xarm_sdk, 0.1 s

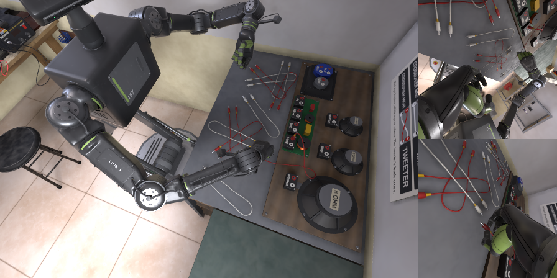R 580 -27 28, 28 -3 -96, 1 100 -3, 0, tips 17 36 105, 19 56 108, 7 43 67, -10 40 60, -21 40 54. L 397 257 222, -10 -99 9, -12 10 99, 11, tips 17 -28 106, 17 -65 108, 6 -44 74, -10 -40 66, -21 -39 59. Base. Camera 567 -363 807, -24 40 -88, 93 36 -9
right.set_servo_cartesian([580.1, -26.8, 27.8, -178.4, 16.3, 179.8])
right.set_gripper_position(0)
right.move_thumb(17.1, 35.8, 105.3)
right.move_index(18.5, 56.3, 107.6)
right.move_middle(6.7, 43.4, 66.9)
right.move_ring(-9.7, 40.1, 59.6)
right.move_little(-21.3, 39.8, 53.9)
left.set_servo_cartesian([396.5, 257.5, 221.8, 84.7, -7.5, -5.0])
left.set_gripper_position(99)
left.move_thumb(17.0, -28.4, 106.2)
left.move_index(17.4, -65.5, 108.0)
left.move_middle(6.2, -43.8, 74.0)
left.move_ring(-9.5, -39.7, 65.7)
left.move_little(-21.1, -39.4, 59.3)
base.move(0.0, 0.0, 0.0)

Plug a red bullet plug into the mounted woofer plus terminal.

right.set_servo_cartesian([583.9, -32.3, 84.9, -180.3, 6.1, 185.0])
right.set_gripper_position(1)
right.move_thumb(18.1, 42.8, 102.2)
right.move_index(19.6, 49.0, 103.7)
right.move_middle(6.7, 43.4, 63.9)
right.move_ring(-9.7, 41.1, 56.6)
right.move_little(-21.3, 40.8, 52.0)
left.set_servo_cartesian([396.3, 257.9, 221.7, 84.7, -7.5, -5.0])
left.set_gripper_position(100)
left.move_thumb(17.0, -28.3, 106.3)
left.move_index(17.1, -65.5, 108.0)
left.move_middle(6.1, -43.8, 74.1)
left.move_ring(-9.6, -39.8, 65.8)
left.move_little(-20.9, -39.4, 59.3)
base.move(0.0, 0.1, 0.0)
